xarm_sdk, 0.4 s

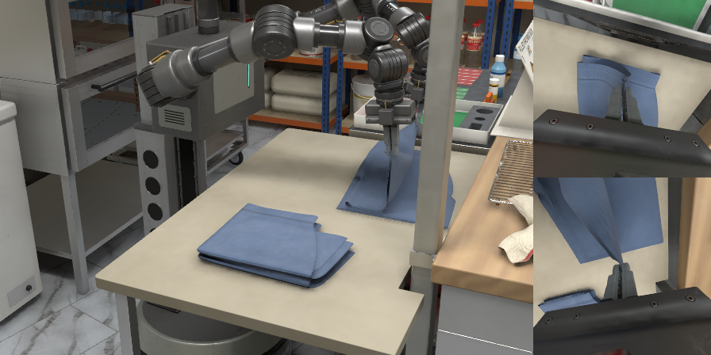R 686 -151 993, 11 1 -99, 99 9 11, 3. L 597 270 925, -8 -1 -100, 99 9 -8, 4. Base. Camera 1258 -1701 1628, -47 79 -40, 86 51 -1
right.set_servo_cartesian([686.0, -150.9, 992.8, 173.6, 0.0, 95.3])
right.set_gripper_position(23)
left.set_servo_cartesian([596.7, 269.7, 925.1, -175.4, 0.3, 95.4])
left.set_gripper_position(35)
base.move(0.0, 0.0, 0.0)

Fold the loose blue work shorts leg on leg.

right.set_servo_cartesian([739.2, -148.4, 939.2, 167.0, -0.3, 95.3])
right.set_gripper_position(43)
left.set_servo_cartesian([616.4, 271.6, 898.3, -173.3, 0.3, 95.5])
left.set_gripper_position(0)
base.move(-0.1, 0.0, 0.0)
